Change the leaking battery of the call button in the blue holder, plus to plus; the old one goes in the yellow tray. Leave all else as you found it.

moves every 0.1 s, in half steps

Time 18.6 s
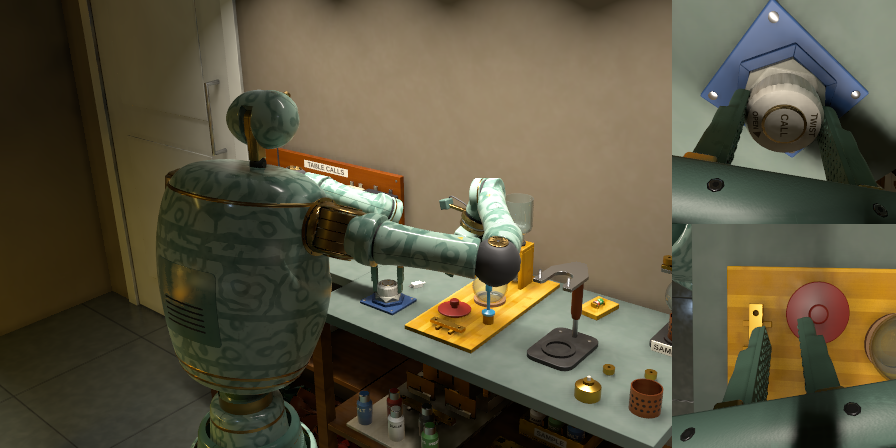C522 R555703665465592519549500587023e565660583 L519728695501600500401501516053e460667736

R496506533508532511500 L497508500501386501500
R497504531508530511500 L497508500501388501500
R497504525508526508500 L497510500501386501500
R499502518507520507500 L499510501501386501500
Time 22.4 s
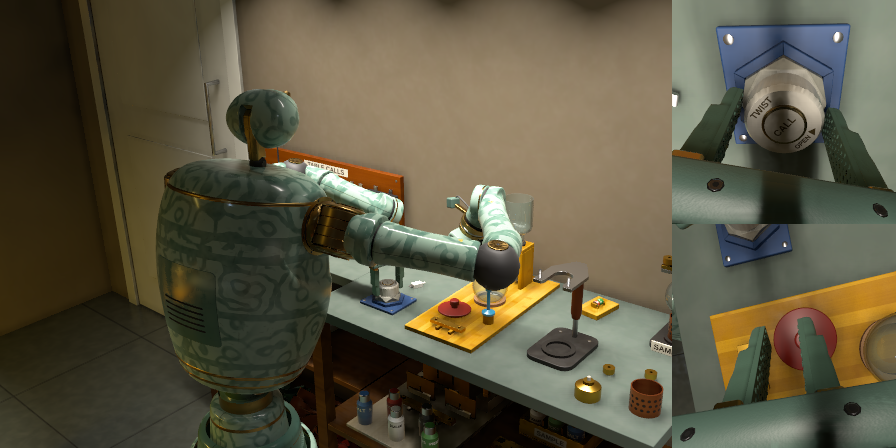C522 R554704672463587534568500573023e565661582 L519728695500600500411500454063e461662736

L499498499500606500500
L499498499500608500500
L499500499500606500500
L500500500500606500500
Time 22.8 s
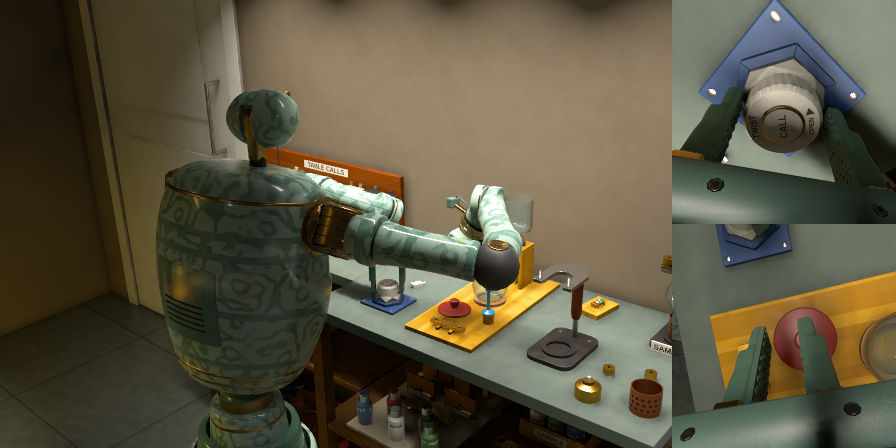C522 R554704672463587534568500573023e565661582 L519728695500600500405500532063e460667736

L500500500500608500500
L499500499500606500500
L499498499500606500500
L500498500500600500500
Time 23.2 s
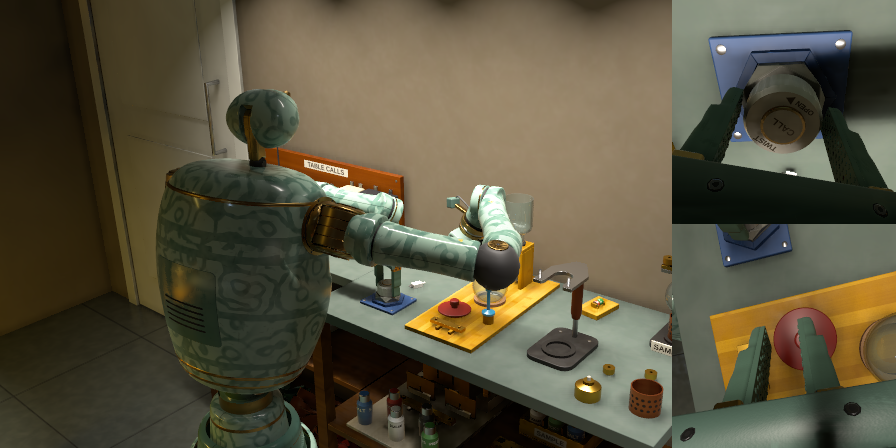C522 R554704672463587534568500573023e565661582 L519728695500600500456500590063e459673735

L500500500500562500500
L499500499500522500500
hold
L499498499500500500460
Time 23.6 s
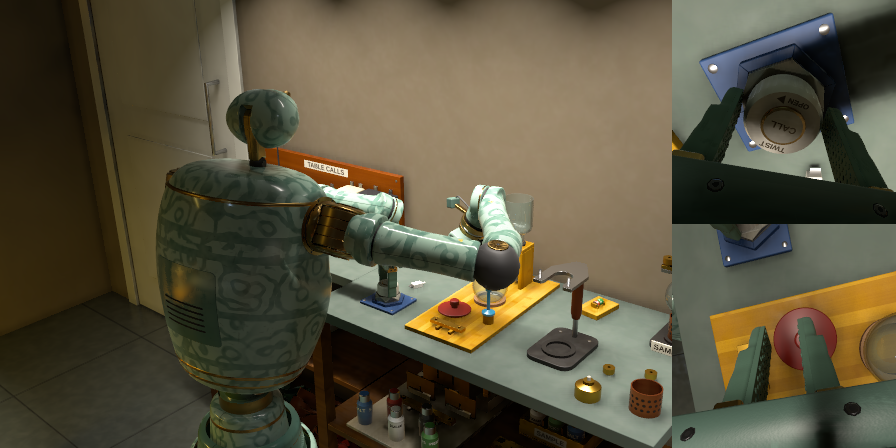C522 R554704672463587534568500573023e565661582 L519728695500600500474500597063e459674735

L500500500500500500460
L500500500500500500460
L500500500500500500490
L500500500500496500490
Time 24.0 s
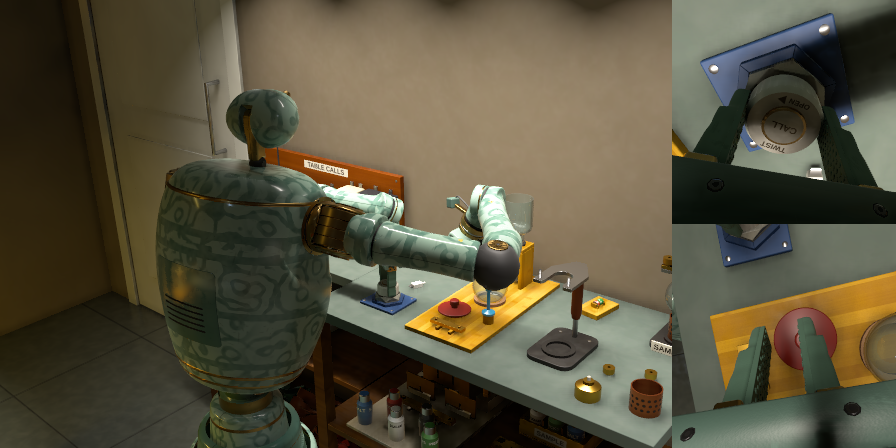C522 R554704672463587534568500573023e565661582 L519728695500600500474500597053e459674735

L500504500500482500490
L500508500500464500500
L500508500501434499500
L499510501501406499500
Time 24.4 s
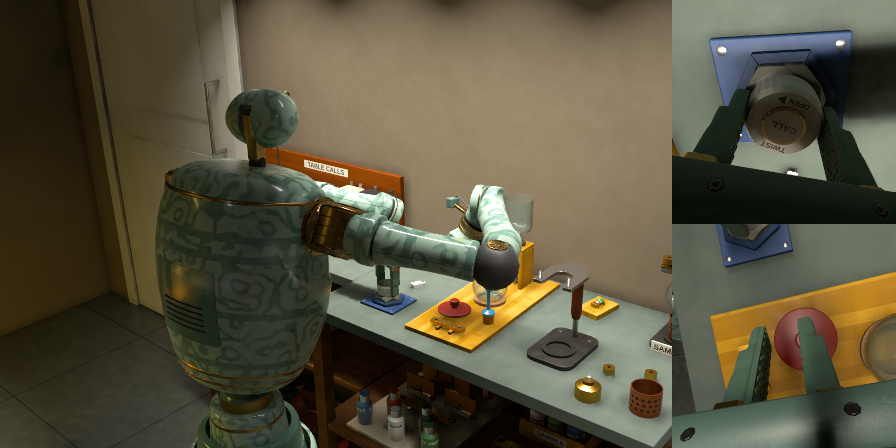C522 R554704672463587534568500573023e565661582 L519728695500600500441500581053e459672735

L499510501500390500500
L499510501500388500500
L499510501501388499500
L499510501501388499500
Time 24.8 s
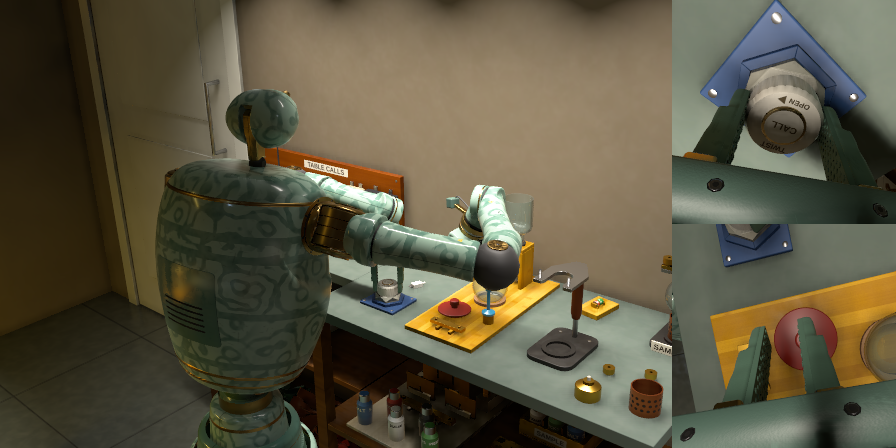C522 R554704672463587534568500573023e565661582 L519728695500600500401500512053e460667736

L499510501500390500500
L499510501501390501500
L499510501501388501500
L497510503501388501500
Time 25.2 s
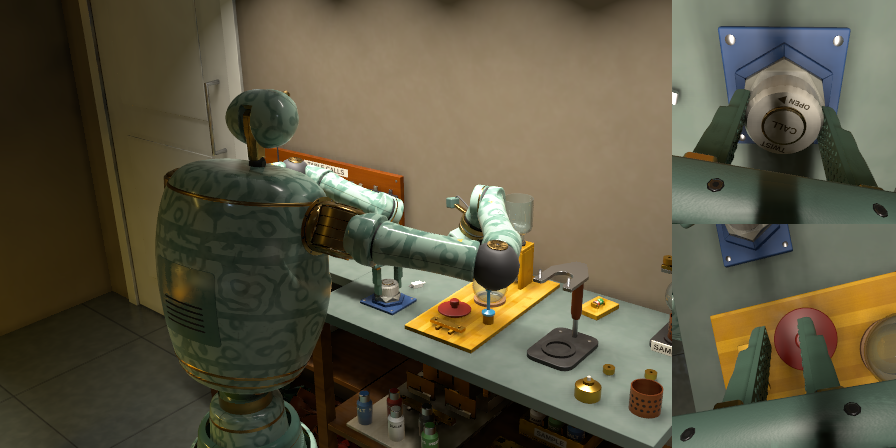C522 R554704672463587534568500573023e565661582 L519728695500600499424500436053e461661736

L497510503501388501500
L497510503501388501500
L497510503501390501500
L497510503501388501500
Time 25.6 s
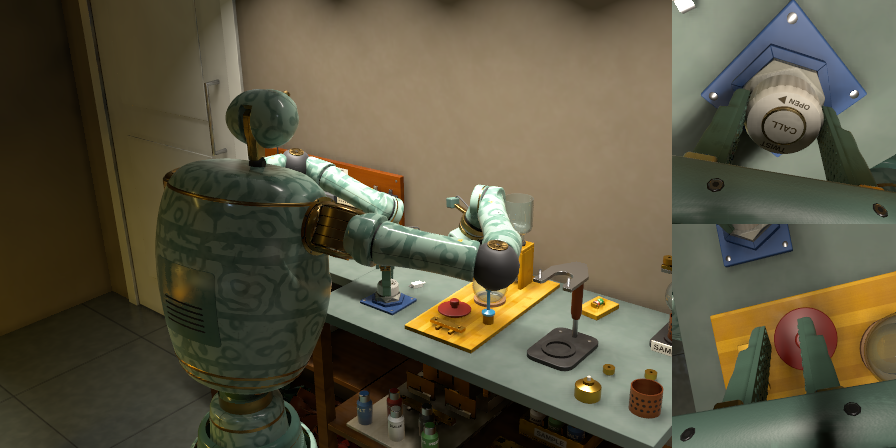C522 R554704672463587534568500573023e565661582 L519728695501600500495500400053e462655735

L497510503501388501500
L497510503501388501500
L496510501501388501500
L496510501501390501500
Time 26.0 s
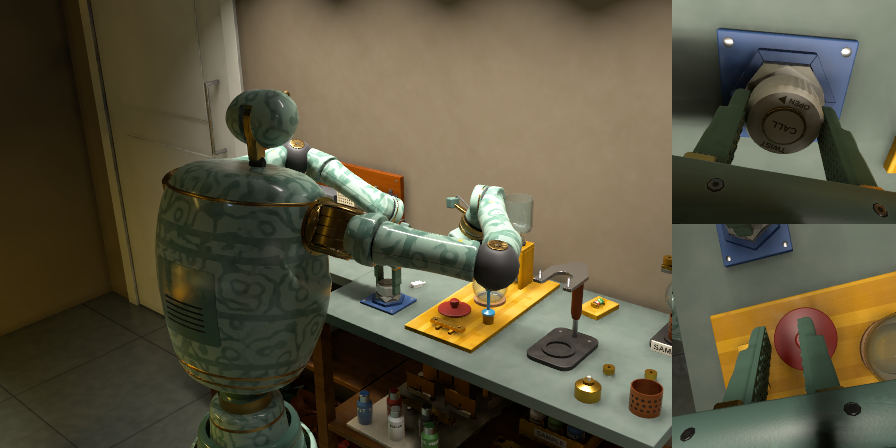C522 R554704672463587534568500573023e565661582 L519728695501600500570499429053e463648734

L496510501501390501500
L497510503501394501500
L497506503501418501500
L497502503501446501500
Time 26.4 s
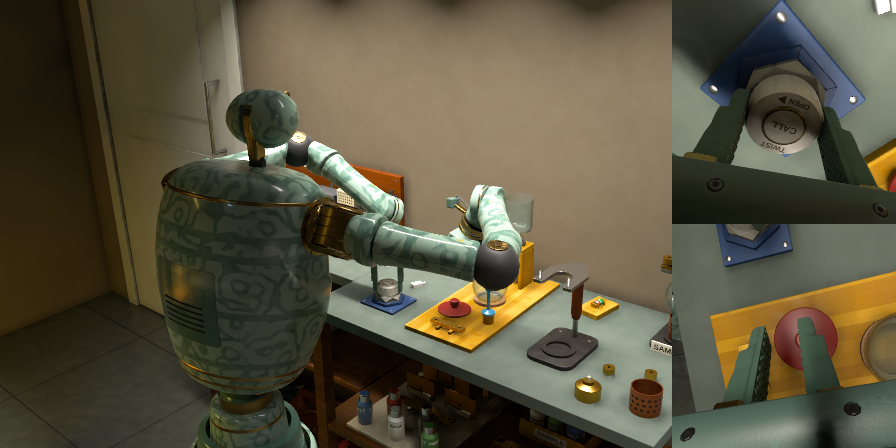C522 R554704672463587534568500573023e565661582 L519728695500600500599500487053e465642731

L497502503500472500500
hold
hold
L499484501
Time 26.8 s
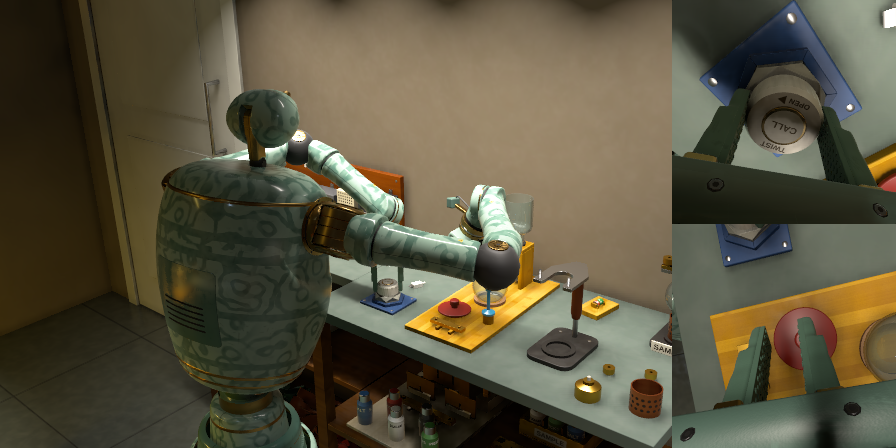C522 R554704672463587534568500573023e565661582 L519728695501600500600499495053e465641730

R496500501 L494464503
R477504514 L480444514501506501500
R455510528 L462434524500512503500
R428518547501500499500 L445432538499518501500
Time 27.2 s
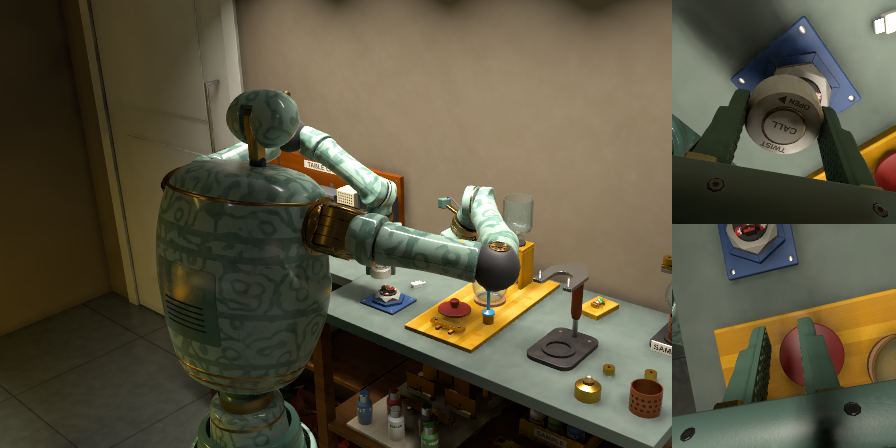C522 R547706676463587534568500573023e565663584 L514715699500600500599500489053e460633734

R408524561 L431438550499520501500
R398532565 L417458558499522501500
R405538561 L410482562500522503500
R429542545 L407496565501520501500
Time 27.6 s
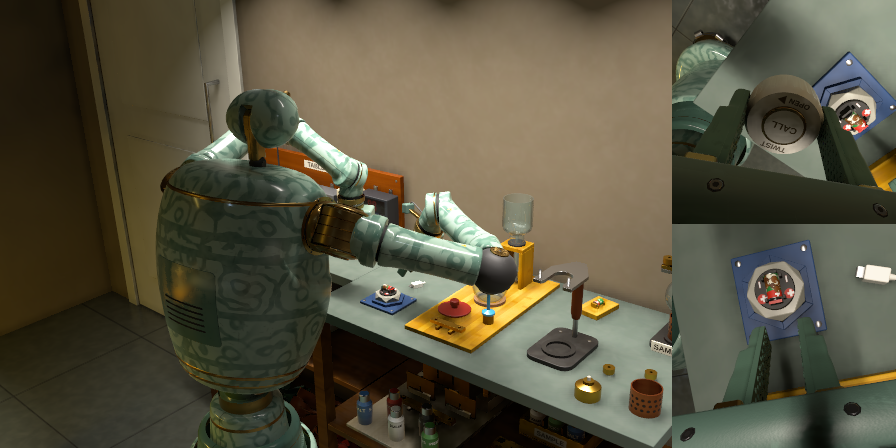C522 R527713689464587533568500574023e567673599 L496708711501600500596499473053e444625747

R455540528 L407500565501520501500
R477524511 L405500564500522503500
L405500564500522503500
R500500500 L405500564499520501500
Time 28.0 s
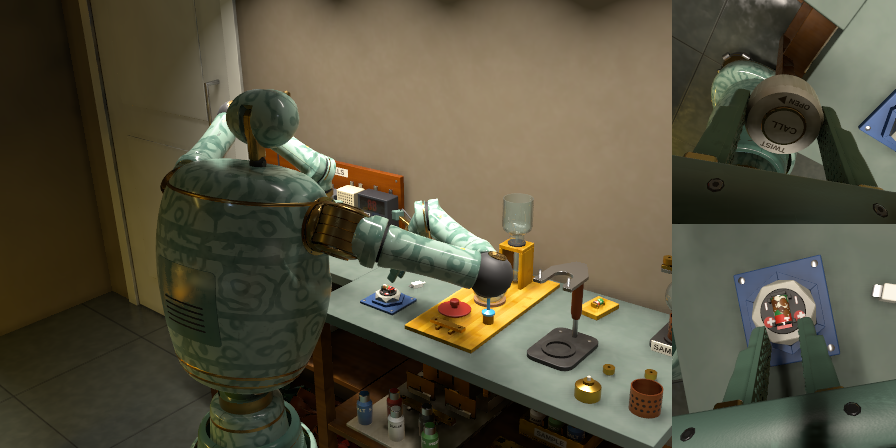C522 R522718692464587534568500573023e567677605 L476708724500600500591500459053e422626759

L410500562499520501500
L424500551501516501500
L445500535501512501500
L470500518
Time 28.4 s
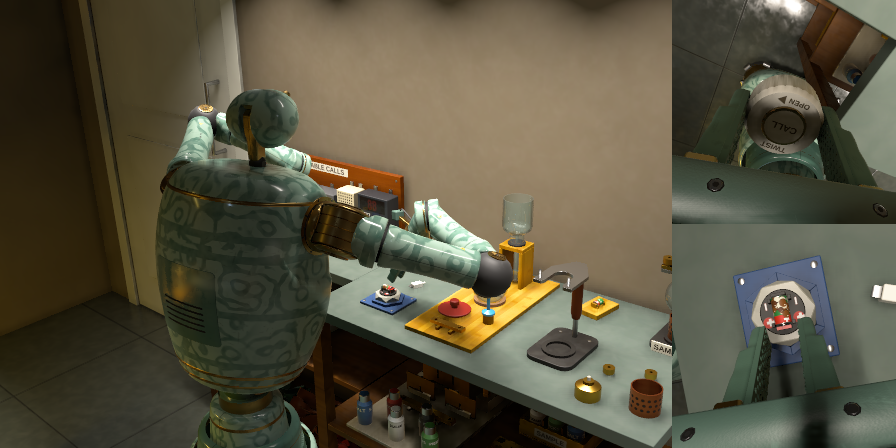C522 R522718692464587534568500574023e567677605 L462708734501600500586499449053e401629763

hold
hold
L500500500
hold
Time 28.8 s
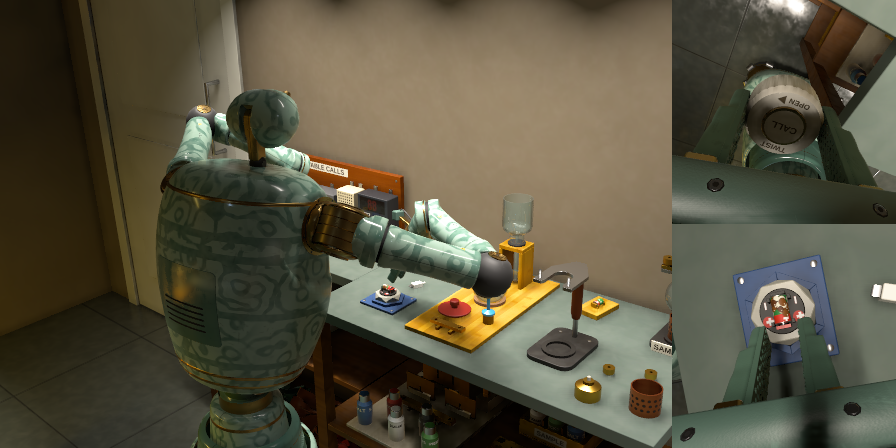C522 R523718692464587534568500574023e567677605 L461708734500600500586500449053e400629763

R493506504
R487514510
R479524516
R475528517
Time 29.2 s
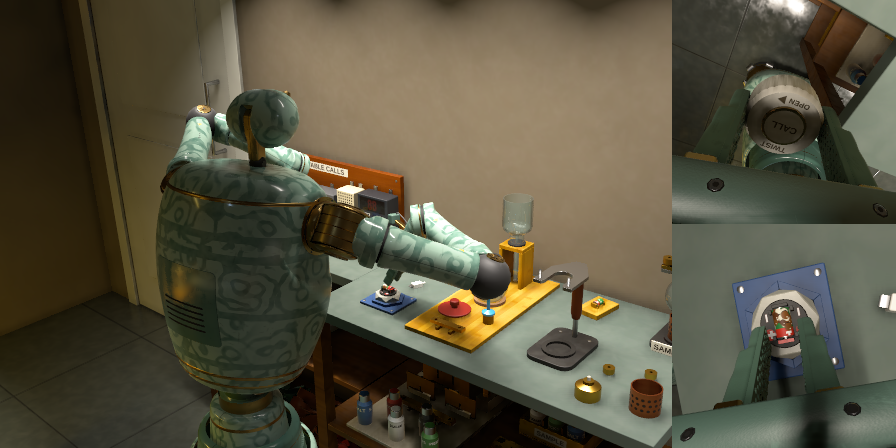C522 R519722694463587534568500574023e566679607 L461708734500600500586500449053e400629763

R480526514
R490518507
R496512501
R499508501
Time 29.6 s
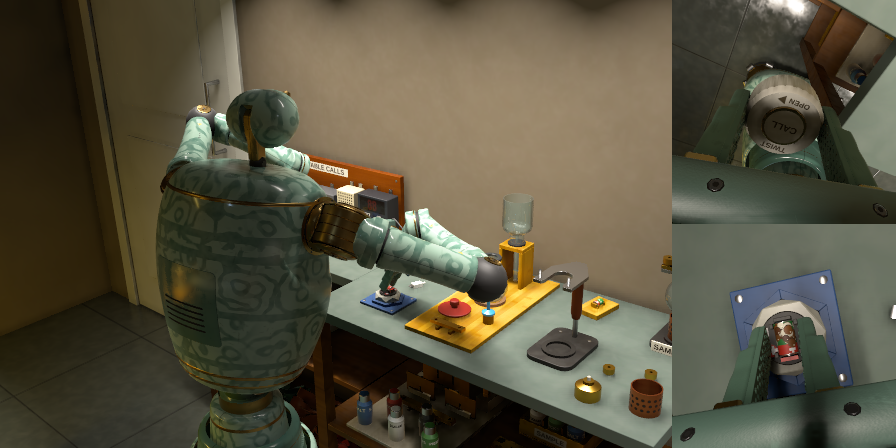C522 R517726696464587534568500574023e565682610 L461708734500600500586500449053e400629763

R499506501
hold
hold
R499498499500502500477
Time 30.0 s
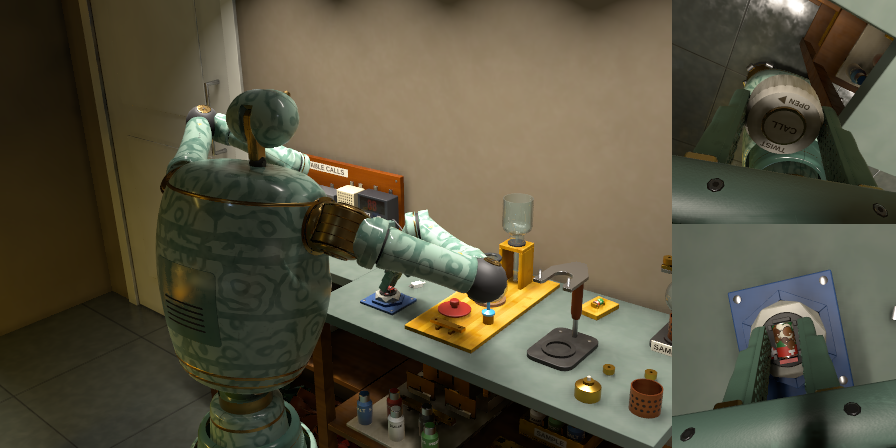C522 R517726696464587534568500573020e565683610 L461708734500600500586500449053e400629763

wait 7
R499498499
hold
hold
R499494499
R499492499
R499488499
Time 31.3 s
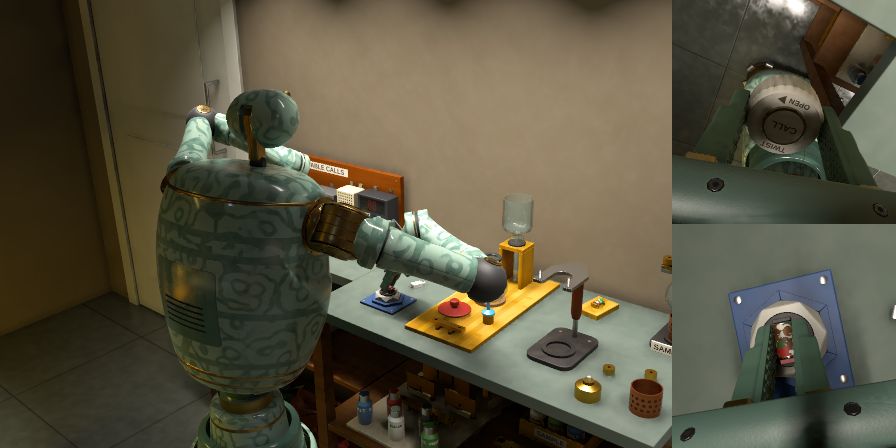C522 R517726696464587534568500573014e565683610 L461708734500600500586500449053e400629763

R499486499
R499486499
R501488499
hold
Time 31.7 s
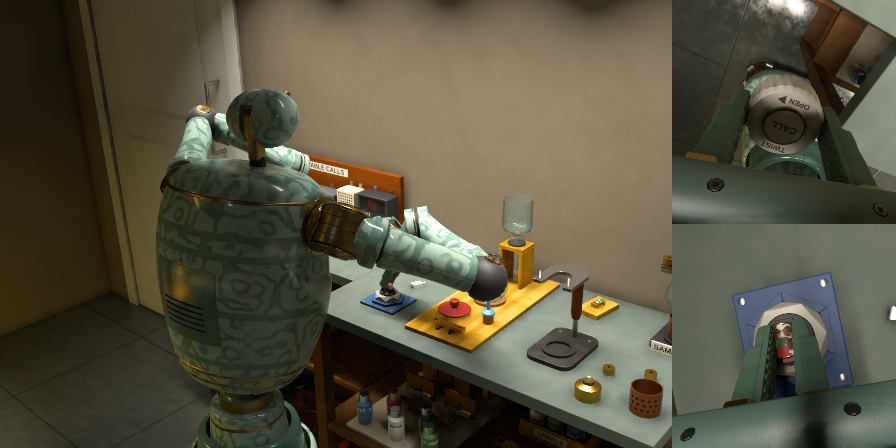C522 R517724696464587534568500573014e565682610 L461708734500600500586500449053e400629763

hold
hold
hold
R499488499
R499472504
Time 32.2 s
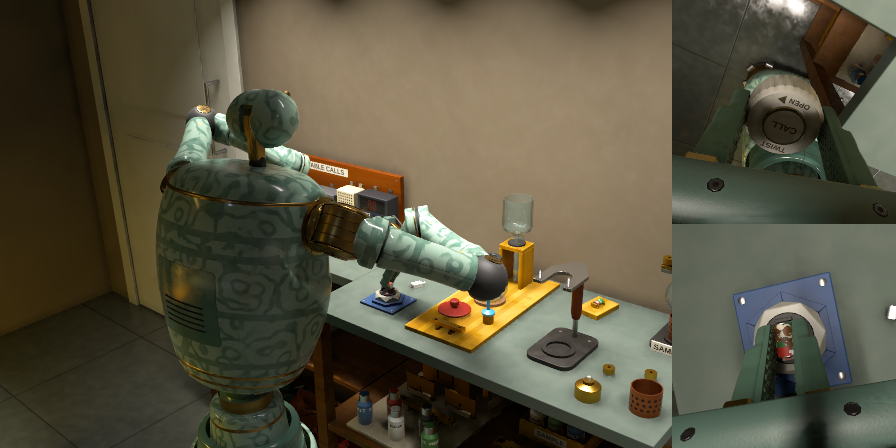C522 R517723696464587534568500573014e566681610 L461708734500600500586500449053e400629763

R496450530501504501500
R492436559501510501500
R490450589500514500500
R487474609500514500500
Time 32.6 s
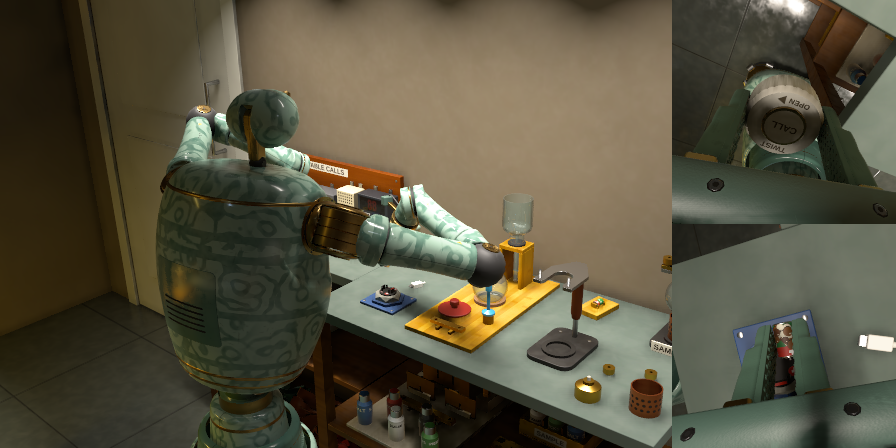C522 R516712707466587536573500569014e566679623 L461708734500600500586500449053e400629763

R486490619500514500500
R486496619501516499500
R486498619503516500500
R486500619503516500500
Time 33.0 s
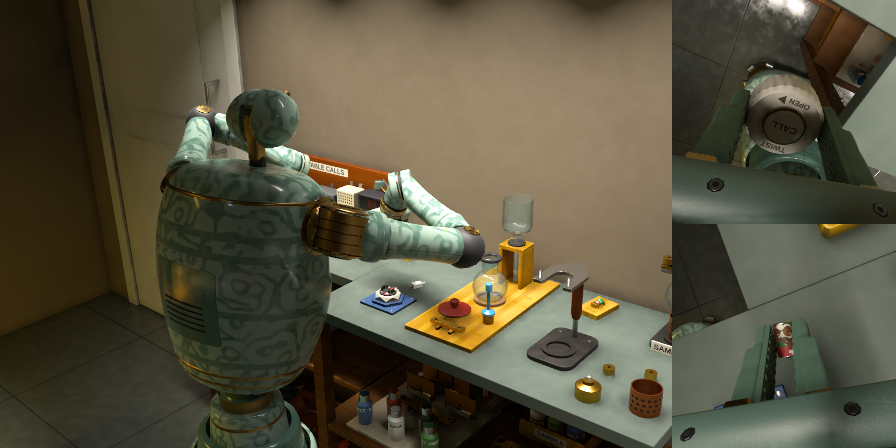C522 R512710733469587539579501561014e558678646 L461708734500600500586500449053e400629763

R486502622501516499500
R486504619501516499500
R486520613503516500500
R489538602503514500500
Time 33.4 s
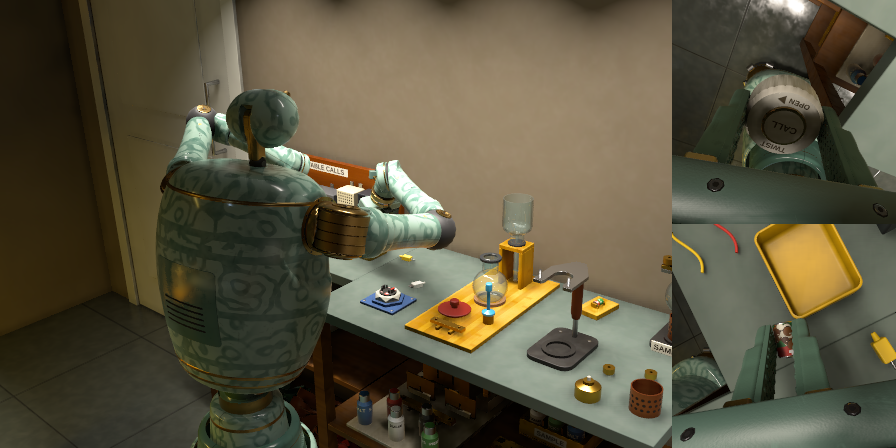C522 R508712758474587542586501551014e544676666 L461708734500600500586500449053e400629763

R493548578501512499500
R496544549501510499500
R500528523
R500512506501502499500
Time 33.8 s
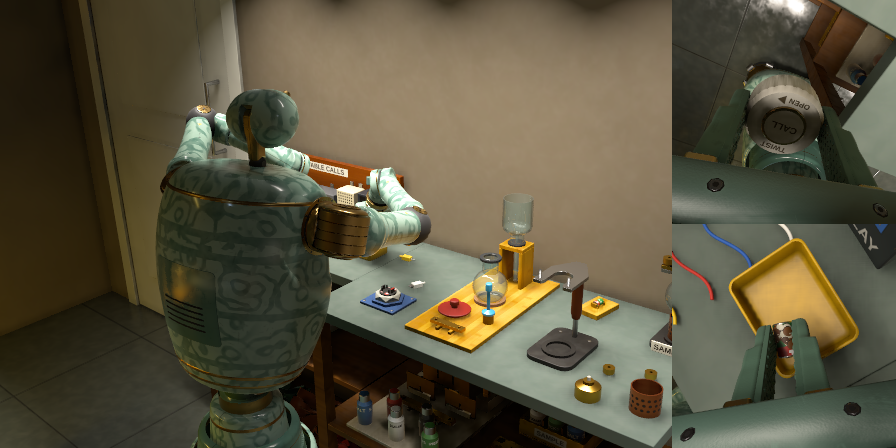C522 R507720771477587544589501546014e533677675 L461708734500600500586500449053e400629763

hold
hold
R499508510
R497518520
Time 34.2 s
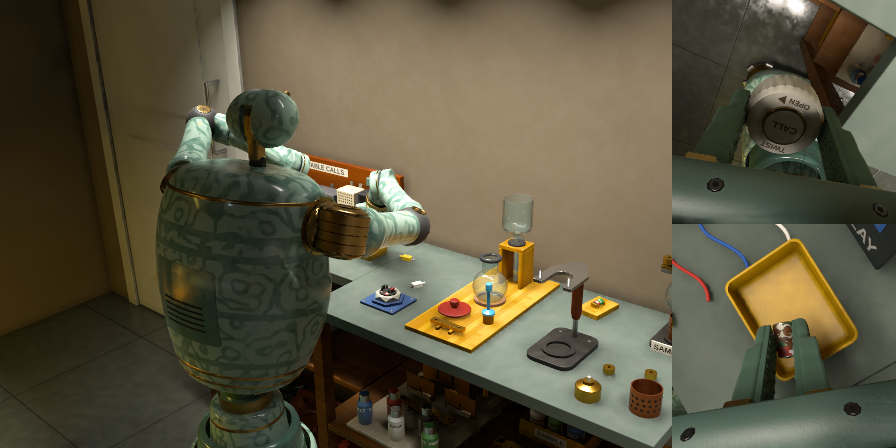C522 R507721771477587544589500546014e532677675 L461708734500600500586500449053e400629763

R493530527
R493540530
R494544520
R497540506
